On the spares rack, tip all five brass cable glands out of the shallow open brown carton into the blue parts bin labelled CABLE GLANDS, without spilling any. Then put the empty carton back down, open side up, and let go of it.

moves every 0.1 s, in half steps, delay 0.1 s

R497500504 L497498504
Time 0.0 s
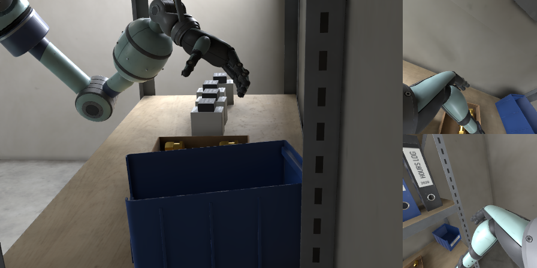C520 R378500421571567522540487409096t515488623i521606624m504606625r487607622e276506387 L503559488495550414404473489096t515512623i521394624m504394625r487393622e428585560

L491502504503500496500t500497501i500503501m500504500r500504500
L483508506509498491500t500493501i500507501m500507500r500507500
L470516508516496488500t500490501i500510501m500510500r500510500
L462522509524496484500t500489500i500510500m500511500r500510500
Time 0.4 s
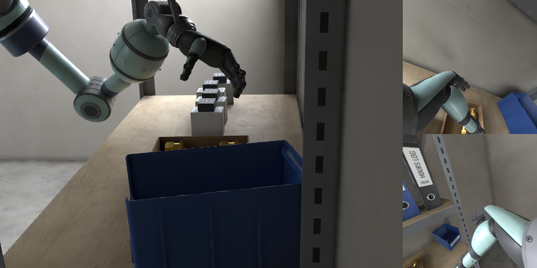C520 R378500421571567522540487409096t515488623i521606624m504606625r487607622e276507387 L501561488498554416404477487092t515507624i521400626m504399625r487399622e426585561

L457524507530496479500t500490500i500510500m500511500r500511500
L453524505537496476500t500490500i500510500m500511500r500511500
L453524500541496474500t500489500i500510500m500510500r500511500
L457522494543498473500t500489500i500510500m500511500r500511500
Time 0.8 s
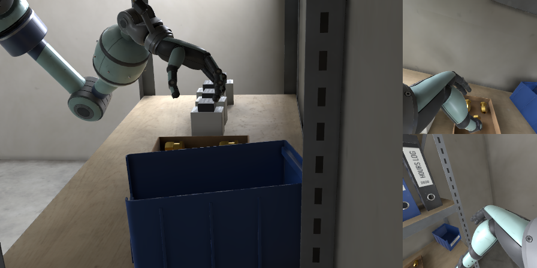C520 R378500421571567522540487409096t515488623i521606624m504606625r487607622e276507387 L492566490511572432402497481065t515494624i521413626m504413625r488413622e422587566

L460520490543500473500t500489500i500511500m500511500r500510500
L464520489543502473500t500490500i500511500m500511500r500511500
L463520487543502470500t500490500i500511500m500511500r500511500e531480496
L461522483543504469500t500491500i500506500m500505500r500505500
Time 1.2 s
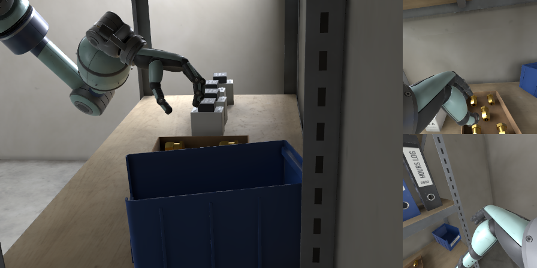C520 R378500421571567522540487409096t515488623i521606624m504606625r487607622e276507387 L485572488528586457404523484038t515481624i521427626m504427625r488427622e423585570

L457528480540504468500t500497500i500506500m500505500r500505500
L454532478536506469500t500497500m500504500r500504500
L453534476534506473500t500498499i500503499m500501499
L457534476532504478500t501489497i500506498m500503499
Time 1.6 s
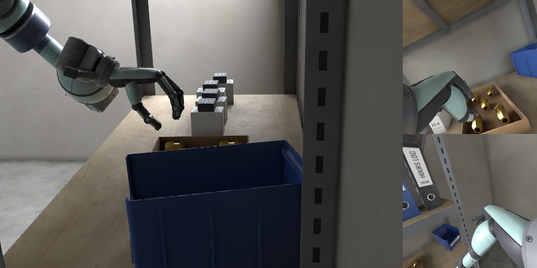C520 R378500421571567522540487409096t515488623i521606624m504606625r487607622e276507387 L477578484547586481412547497025t515474624i521434626m504434625r488434622e425582571

L465530479525502483500t500498500i501500500m500501500e509512454
L474520483517500490500t500497500i500502500
L485512492511500495500t500492498i500505499m500503499
L492504497t500501500i500499500m499500500
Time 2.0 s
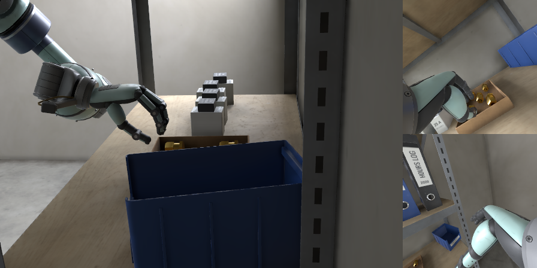C520 R378500421571567522540487409096t515488623i521606624m504606625r487607622e276507387 L471583480556583495418556507018t515469624i521437625m504435625r488434622e426584565

Lt499504501i500496501m500499500
Lm500498501
Lt500503501
hold
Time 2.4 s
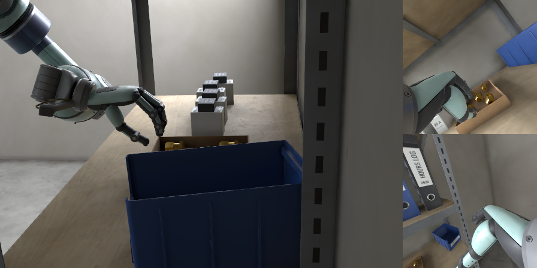C520 R378500421571567522540487409096t515488623i521606624m504606625r487607622e276507387 L470584480556583495418556507021t515471624i521435625m504435625r488434622e426585564

hold
L498498505
hold
hold
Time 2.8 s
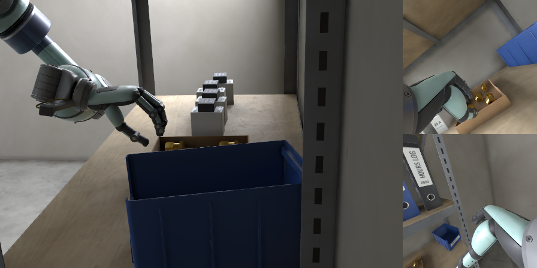C520 R378500421571567522540487409096t515488623i521606624m504606625r487607622e276507387 L470584480556583495418556507022t515471624i521435625m504434625r488434622e426585565

hold
L497510504500498500500
L497520504
L497534504
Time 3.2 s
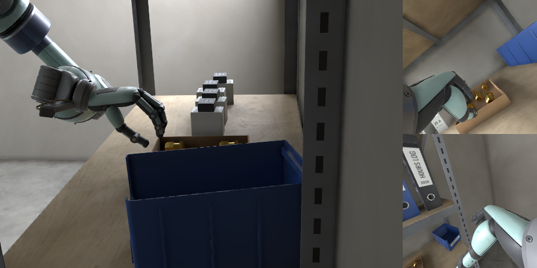C520 R378500421571567522540487409096t515488623i521606624m504606625r487607622e276507387 L470585480556583496417556507022t515471624i521435625m504434625r488434622e425585565

L499540503
L498536501
L499526503
L497512504
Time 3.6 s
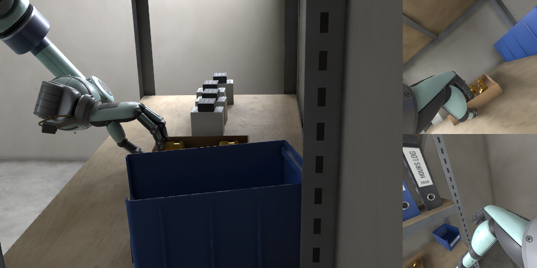C520 R378500421571567522540487409096t515488623i521606624m504606625r487607622e276507387 L470593480556583496418556507021t515471624i521435625m504434625r488434622e422586567

hold
Lt499504501
Lt499502501i500502500m500502500r500502500
Lt499498501i500505500m500505500r500505500
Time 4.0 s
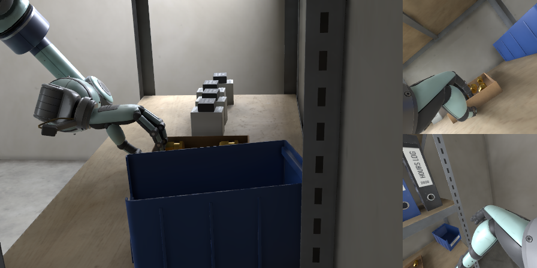C520 R378500421571567522540487409096t515488623i521606624m504606625r487607622e276507387 L470593480556583495418556506018t515468624i521435625m504435625r488435622e422587567

Li500505500m500505500r500505500
Lt500498501i500506500m500505500r500505500
Lt500497500i500506500m500505500r500505500
Lt500497500i500506500m500505500r500505500
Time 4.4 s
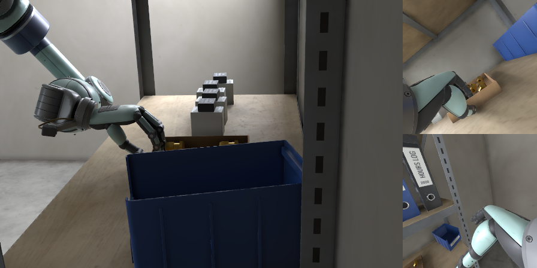C520 R378500421571567522540487409096t515488623i521606624m504606625r487607622e276507387 L470593480556583496417556506009t515465624i521441626m504441625r488440622e422587567

Lt500496500i500506500m500505500r500501500
Lt500496500i500501499m500506500
Lt500499500i500504499m500501500r500502499
Lt501487495i499510496m500503497r500503499
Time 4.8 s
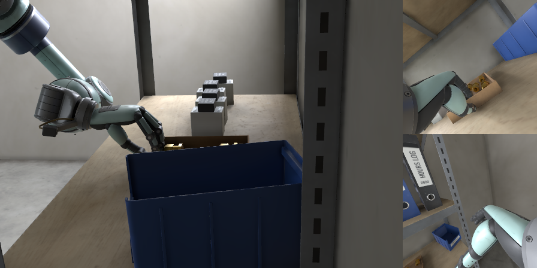C520 R378500421571567522540487409096t515488623i521606624m504606625r487607622e276507387 L470593480556583496417556507003t515462625i521444626m504445626r487442622e422587567

L499500503t503476489i498517493m501507495r501505498
Lt504468483i498521490m501510494r501506498
Lt504470484
L499492503498502496500t504471485e511496486
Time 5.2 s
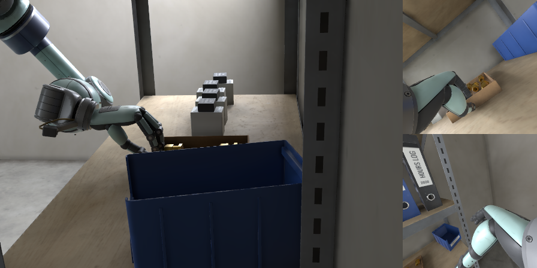C520 R378500421571567522540487409096t515488623i521606624m504606625r487607622e276507387 L470594480555583496417556507000t515460623i520446625m504446625r488443622e422587567

L499484503499506494500
L499474503497510490500
R497498504 L496468502497512490500
L497462499497512488500
